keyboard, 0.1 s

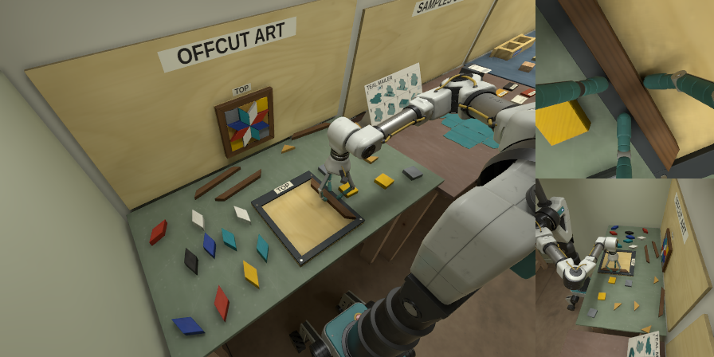R 207 751 609, 1 100 0, -89 1 45, 41, tips 0 -26 198, 25 14 200, -23 12 199. Base. Camera 788, -4 73 68, 100 5 0

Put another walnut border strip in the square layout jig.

> r6 z11 thumb 0 -3 0 index 2 1 0 middle -2 2 1
